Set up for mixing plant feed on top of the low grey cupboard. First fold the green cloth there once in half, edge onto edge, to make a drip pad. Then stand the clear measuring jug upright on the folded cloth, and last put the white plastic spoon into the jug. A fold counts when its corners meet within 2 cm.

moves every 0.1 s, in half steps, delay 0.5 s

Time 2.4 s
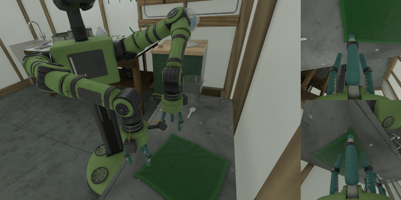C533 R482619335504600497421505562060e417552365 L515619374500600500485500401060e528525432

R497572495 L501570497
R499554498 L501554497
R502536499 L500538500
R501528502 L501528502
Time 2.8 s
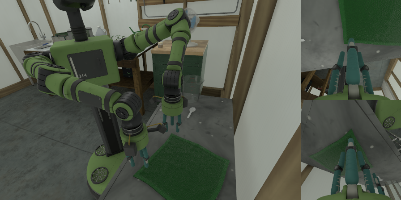C533 R482625334504600497422505562041e417555364 L515625374500600500485500401042e528528430

R500518500 L500518500
L500508500500500500497
R500506500500500500497
hold
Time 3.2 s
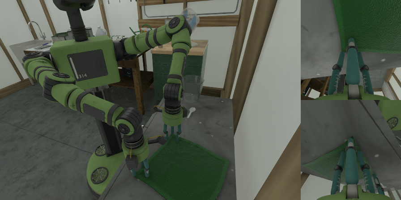C533 R482636333504600497422505562041e419562366 L515636374500600500485500401042e528533425

hold
hold
hold
R503506501500500500490 L499506498500500500490
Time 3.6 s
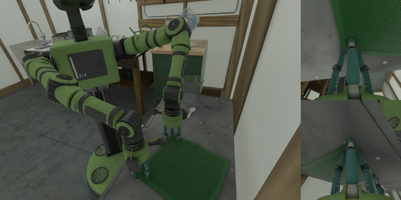C533 R482637333505600496422506562038e419564367 L515637374500600500485500401039e528534424

R505506504500500500490 L495506496500500500490
R507506505500500500490 L494506494500500500490
R507508505500500500490 L493506492
R508508507503500501490 L493506492
R506508506501500502491 L494506494503500501490
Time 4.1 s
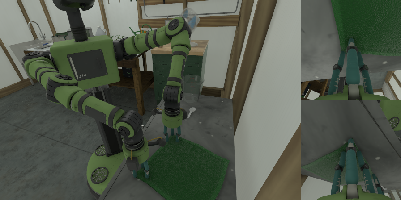C533 R482637334505600496422506562029e419564367 L515637374500600499486499401039e528534424

R506508506500500500491 L497506495503500501490
R503504501500500500495 L499504498503500501490
R498488501500500500495 L500488500500500500490
R496468502 L497470504500500500494
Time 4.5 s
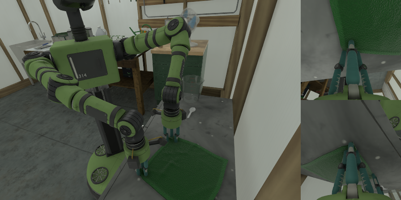C533 R483638334505600496422506562017e420564368 L514637373501600499486499401029e527534423

R490450507 L491450509500500500495
R481440515 L480442518
R466446525 L467448527e503468530
R455458534 L456462535e508480532
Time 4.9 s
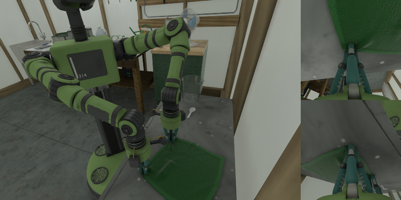C533 R483638335505600497422506562007e420564368 L513637372500600500486500401010e527534422

R447474540e439436463 L449474539e508488527
R446482543e444442471 L448482542
R448486542 L450486538
R454488536 L456490535
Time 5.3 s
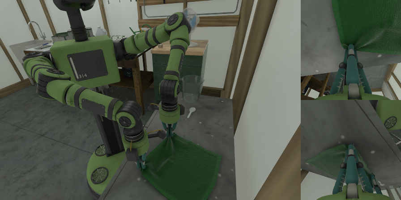C533 R480628337505600496422506562007e414554361 L511628374500600500485500401008e527528427

R469494523 L471494522
L486498512
hold
hold
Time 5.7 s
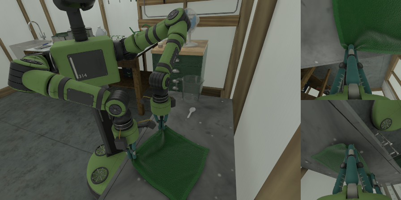C533 R471624345505600496422506562007e403544356 L502624382500600500486500401008e528525431

R500500500
hold
R508492493499500498500 L508492493
R523482483496500493500 L521480484
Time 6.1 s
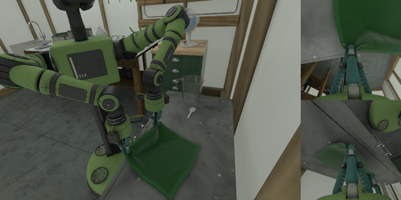C533 R468623348505600496422506562007e400541354 L498623385500600500486500401008e527524432

R543470470492498489500 L541468471501498502500
R561460458487498484500 L558458460
R574462448485498481500 L571462450
R581474440483498477500 L577474445500498500500
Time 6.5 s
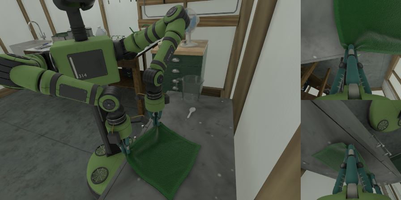C533 R468623347505600497422506562007e400541354 L498623384500600500485500401008e527524432

R579502441483498477500 L576502443
R574530444484498479500 L572530447
R563550452486498483500 L560548456499498498500
R551556461488498486500 L549554464499498498500
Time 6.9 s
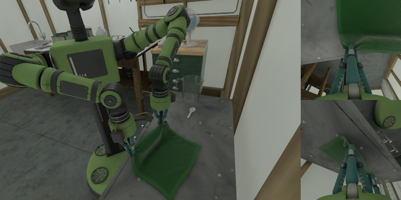C533 R477617341513599490422516560007e403541356 L507617378499600500486500401008e528524434

R542554468490500490500 L538554470
R536554474493500490500 L532552476
R531552478493500492500 L529550478
R528550480493498492500 L526548481500498500500e485520465
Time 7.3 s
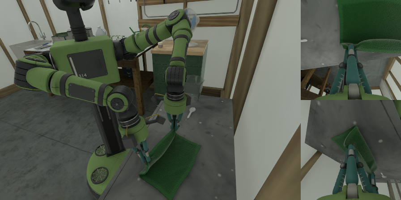C533 R490620331525595482424531557007e410548359 L520620369499600501487500401008e529529429

R522536486 L520536487e480504468
R511520492495500496527 L510520493499498498526
hold
R500500500499500498500 L500500500
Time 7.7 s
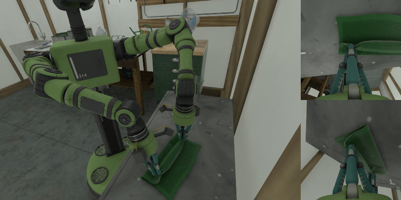C533 R497629326531593478426538556007e417559364 L526629364499600500488500401008e528536424

hold
R500502500500500500503 L503500501500500500503
R502492499 L502490499
R504474498500500500513 L504474498500500500513
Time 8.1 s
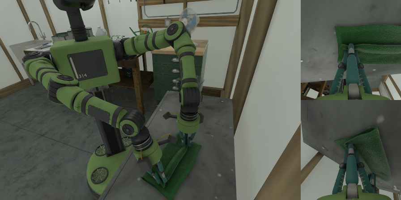C533 R500634324533591476427541554019e420564367 L529634362500600501489501401020e526537419

R504452495 L504452495
R504436495500500500515 L505436497500500500515
R504432495 L503432496
R502438499 L502438499
